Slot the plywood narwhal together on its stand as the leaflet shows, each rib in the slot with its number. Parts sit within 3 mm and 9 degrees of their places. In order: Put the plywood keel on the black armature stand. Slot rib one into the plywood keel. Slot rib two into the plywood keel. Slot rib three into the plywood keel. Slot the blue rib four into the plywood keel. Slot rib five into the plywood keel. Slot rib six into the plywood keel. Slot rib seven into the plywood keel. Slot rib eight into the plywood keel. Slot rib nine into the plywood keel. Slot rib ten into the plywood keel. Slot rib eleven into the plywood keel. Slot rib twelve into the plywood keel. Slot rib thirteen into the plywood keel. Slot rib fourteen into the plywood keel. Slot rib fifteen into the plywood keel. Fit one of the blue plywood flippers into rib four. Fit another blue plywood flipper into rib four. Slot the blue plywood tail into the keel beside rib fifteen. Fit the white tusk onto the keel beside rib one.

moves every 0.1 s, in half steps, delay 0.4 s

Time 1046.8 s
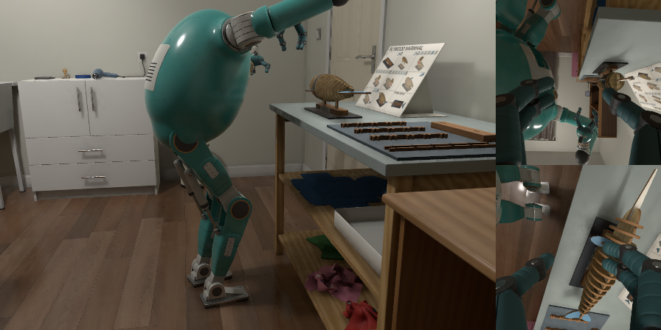C514 R544491697506600503586493551060t500461645i512538646m488538647e574448630 L514516799514546412599499515060t500539646i512462647m488462646e438469828

hold
hold
hold
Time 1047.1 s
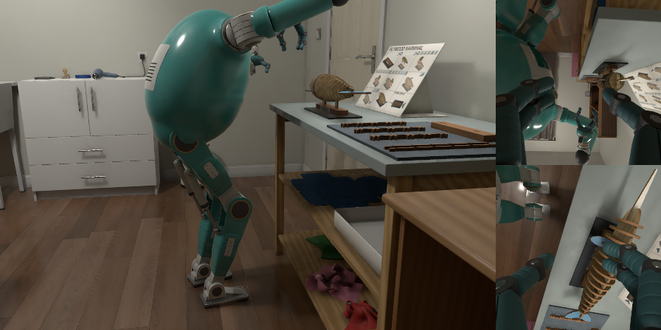C514 R544491697506600503586493551060t500461645i512538646m488538647e574448630 L514516799514546412599499515060t500539646i512462647m488462646e438469828

done
